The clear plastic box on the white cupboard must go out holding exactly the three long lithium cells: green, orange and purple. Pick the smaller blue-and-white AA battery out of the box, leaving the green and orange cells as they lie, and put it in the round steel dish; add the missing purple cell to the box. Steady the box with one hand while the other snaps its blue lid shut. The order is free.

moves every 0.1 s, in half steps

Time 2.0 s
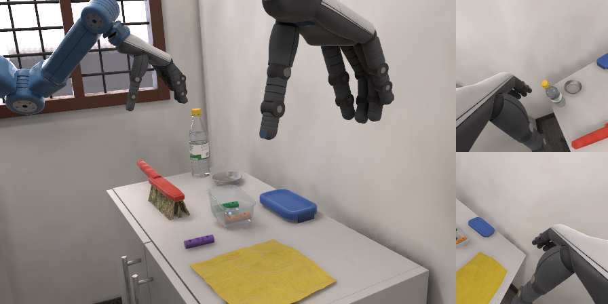C516 R530530403500600500584500555136t521485675i530648677m506649678r482650673l460647646e434412323 L447546558500600500416500446136t521515675i530352677m506351678r482350673l460353646e335537593

R496496500 L496498500
hold
Li501500500m501500500r500515502l500503502
L498498500i503500500m502500500r501559491l502531509
Li503500500m503500500r502583458l509576494
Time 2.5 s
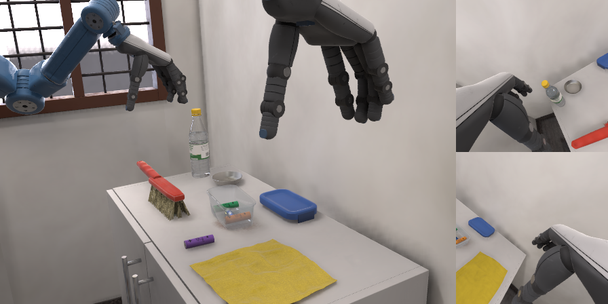C516 R530530403500600500584500555136t521485675i530648677m506649678r482650673l460647646e434412323 L447546558499600500416500446136t521515675i532352677m507351678r483394670l462375654e335537593

Lr503569425l510585454
Lr502530436l506553436
Lr501505467l501513453
Lr501500492l500499479
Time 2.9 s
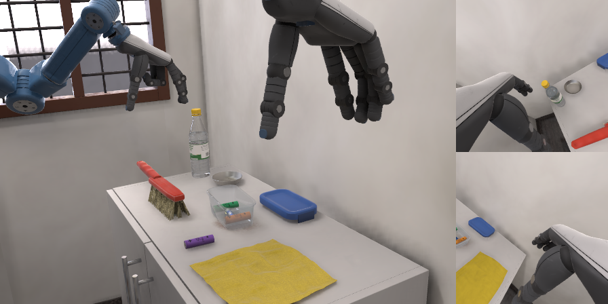C516 R530530403500600500584500555136t521485675i530648677m506649678r482650673l460647646e434412323 L447545558499600501416500445136t521516675i533352677m509351678r485443597l469446593e335537593

Li501500500r501500497
Ri499500500m500497500 Ll501499496
Ri497500500m500473498r500485502l500497502 Ll501499498
Ri494500500m501438479r501441491l502469509
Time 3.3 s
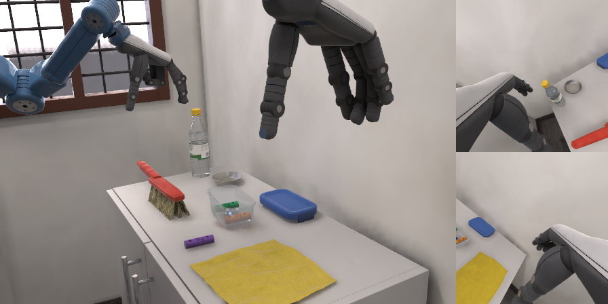C516 R530530403500600500584500555134t521485675i528648677m506630677r482639674l460644647e434412323 L447546558499600500416500446136t521516675i534352677m509351678r486443594l470445585e335537593

Ri493500499m502424446r502417458l509424494
Rm503446440r503431425l510415454 Ll500500499
Rm502478458r502470436l506447436
Rr501495467l501486452
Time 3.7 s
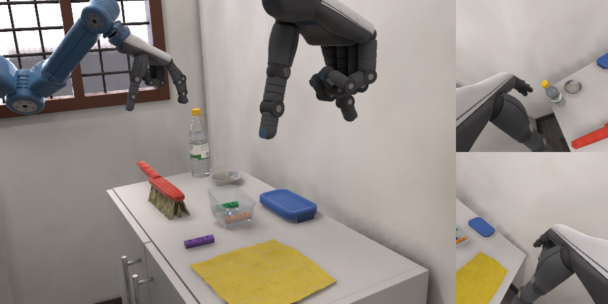C516 R530530403500600500584500554097t521484675i522643678m509562613r485557599l469553598e434412323 L447546558499600500416500446136t521516675i534352677m509351678r486443594l470444585e335537593

Rm500499491r501500492l500500482
Ri500501500m500500494r501500497l501502492 Li500502501
R490502505500496498500t500503501i500498500 L500494494500504500500t500496501i500507501m500504500
R479510511500490496500t500507501i500494500 L503490484500512500500t500493502i500510501m500507500
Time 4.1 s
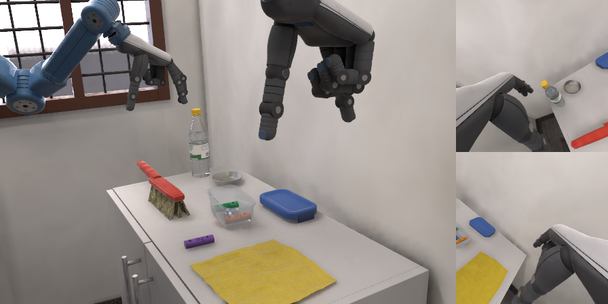C516 R529531404501600500583499556095t522486676i522641678m509562606r486557594l470556586e434412323 L447545557499600501415500447136t521513676i534358678m509353678r486443594l470444585e335537593

R463520520497482492500t500510501i500491500m500500499 L506482468500522500500t500491501i500511500m500510500
R452528527497474488500t500510501i500491500 L509476455500530500500t500490500i500509499m500510500
R444534534497468486500t500510500i500491500 L513472447500534500500t500490500i500504500m500511500
R440536536497468486500t500510500i500490500 L514470445500536500500t500491500i500504500m500505500
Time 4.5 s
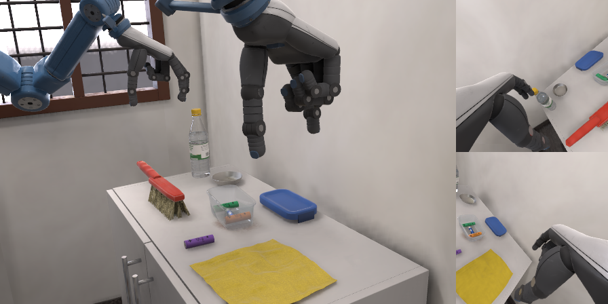C516 R520538409510599498570494571074t522500677i522629678m509562605r486557594l470556585e433414321 L450541547499600501406499467112t522501677i534367678m509367678r486443594l470444585e340535592

R440538536497468486500t500511500i500490500 L516470441498538500500t500496500i500503500m500505500
R438538536497466488500t499510500i499490500 L516472443498538500500t500499500i500501500m500501500
R438538534497466488500t499511500i499490500 L516474445498538498500t500493501i500504501m500506500r500500498l501500498
R440536536497468486500t500510500i500489494 L517478447498536498500t500499500i500501500m500502500r499500500l501500500
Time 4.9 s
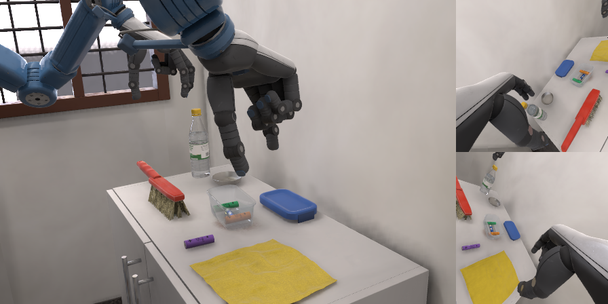C516 R509546417520598499550491586054t521513677i521615678m509562605r486557594l470556585e433426314 L454535535499600502400499495102t522495677i534372679m509371678r486443593l470444584e347532591

R440538534497468486500t501509499i501489487 L519482447498536500500t500497500i500502500m500502500r499500500
R440538534497466488500t500509494i501490482 L521488447498538500500t500490500i500505500m500504500r500499497l500499498
R438540532497466488500t500510487i501491485 L525494448498538498500t499500500i500501500m500501500r501500500l500500501
R440538532497468488500t501509484i502491492 L527500450498536498500t500504500i500498500m500498500r500500501l500500501
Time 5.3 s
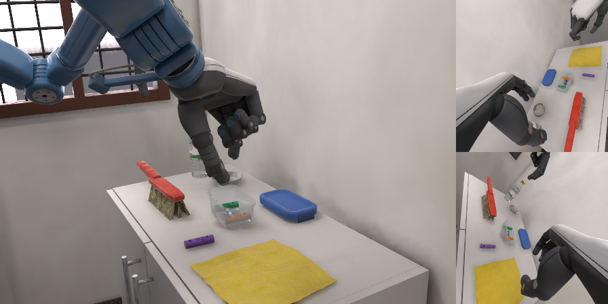C516 R497555424530595503526489596033t522527667i523600658m509562605r486557594l470556585e434438310 L459534524498600502402498522096t521491677i534374678m509374678r486443592l470444584e354530588

R440538532497468488500t500503491i501491497 L529506450498536500500t500507499
R440538532497466488500t501503491i501494499 L531510452498538500500
R438538532497466486500t501506494i500495500 L535516454498538500500
R440538532497468486500t502509495 L537522456498536498500
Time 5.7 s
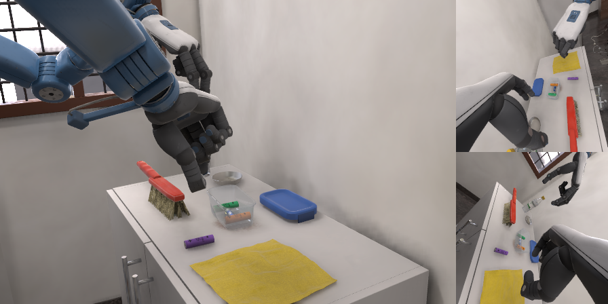C516 R486563432538592508501491600023t523533656i524593657m509562605r486557594l470556585e436447309 L467537514497600503412496548104t521496676i534371678m509371678r486443594l470444585e361528584

R440538532497468488500t501510498i500498500 L539528455498536498500
R442538530497466488500t500499500i501497499r500500499l500500499 L541532457498536498500
R446534526497468488500t500504498i501492497m500500496r500500496l500500496e512550505 L540536461498534498500
R451530523499474490500t501501500i500500499m500500501r499500500l500500499e499562492 L538536465498530498500
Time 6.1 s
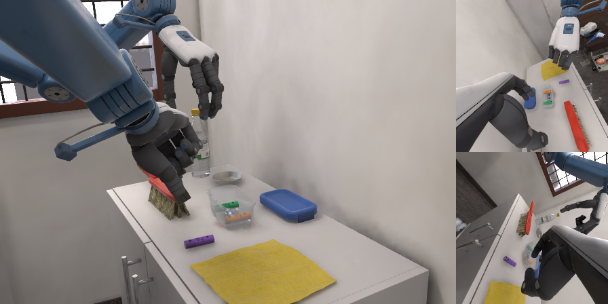C516 R475572439544588515477495597015t524539654i525588655m509561603r486557592l470556583e439459309 L475544505498600503428496569104t521496676i534371678m509371678r486443594l470444585e369527577

R457524521499478492500t501502499i500501500m500500501e481588481 L534534470498528498500
R463520516500480494500t500502501i499504502r500500502e464610474 L538538467498530498500
R469514512500484496500t500502500l501500501 L544544461500534500500
R478508503500490498500i500501500 L546544461500536500500
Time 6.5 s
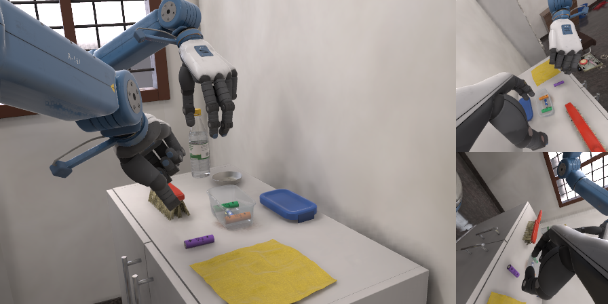C516 R469576443546587520465497594014t524541655i524591657m509561605r486557594l470556584e433479305 L485553498497600503446496584104t521496676i534371678m509371678r486443594l470444585e377526568

R490500503 L544540461500534498500
L534534472498526498500
L523522480498518498500
L511510491500510496500
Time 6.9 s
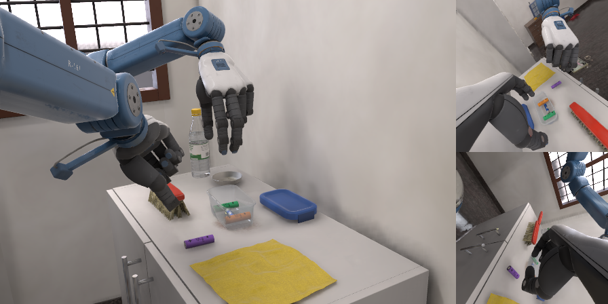C516 R469577443546587520464497593014t524542654i525592656m509561605r486557594l470556585e432481305 L492559492497600503463496593104t521496676i534371678m509371678r486443594l470444585e386523559

hold
hold
hold
hold
hold
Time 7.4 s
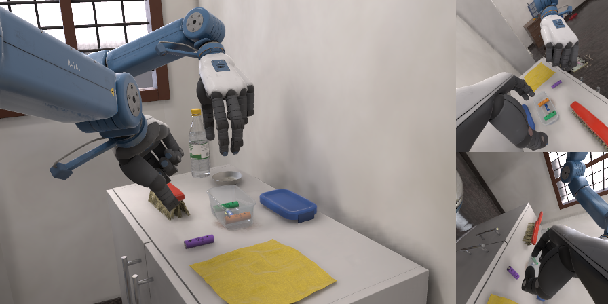C516 R469576443546587520464497593014t524542654i525592656m509561605r486557594l470556585e432481305 L492560492499600503463497593104t521496676i534371678m509371678r486443594l470444585e386523558

R496496496 L496496500
R492494495 L494494500
hold
R494494498
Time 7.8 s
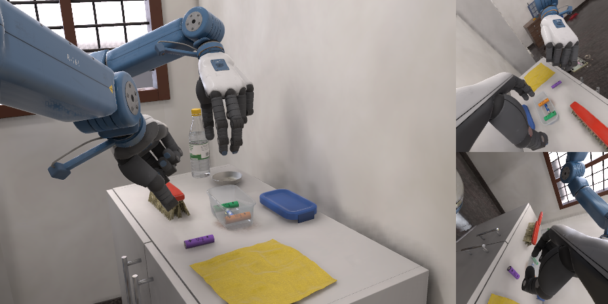C516 R468576443546587520464497593014t524542654i525592656m509561605r486557594l470556585e433479305 L492559492499600503463497593104t521496676i534371678m509371678r486443594l470444585e386523558

hold
hold
R506510500 L496512500
R516526503 L496530500
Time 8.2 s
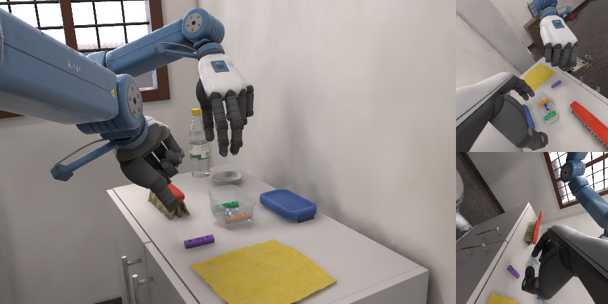C516 R470578443546587520464497593014t524542654i525592656m509561605r486557594l470556585e432481305 L491561492499600503463497593104t521496676i534371678m509371678r486443594l470444585e386524558

R529548510 L494552500
R537562516 L494566500
R539570519 L492576501500498500500
R537566520 L494570500
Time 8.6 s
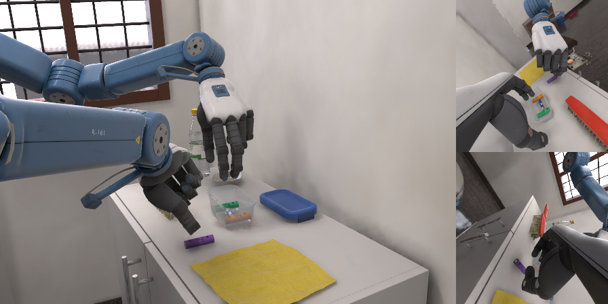C516 R478592446545587520464497593014t524542654i525592656m509561605r486557594l470556585e428503308 L491576492498600503462496593104t521496676i534371678m509371678r486443594l470444585e383530556

R529552516500498498500 L494554500
R519534511 L494534500
R508514503 L494516500
hold
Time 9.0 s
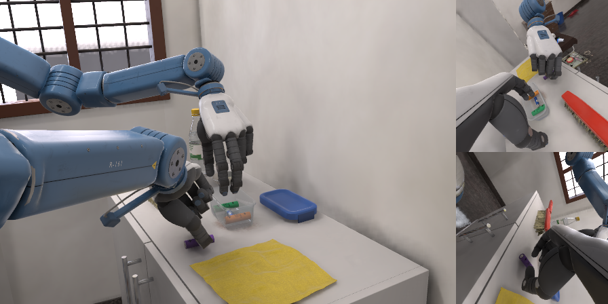C516 R482599448546587521463497593014t524542654i525592656m509561605r486557594l470556585e427513312 L490583492499600503462497593104t521496676i534371678m509371678r486443594l470444585e381533555

R498496500
hold
R498498500
R500502500500502500500
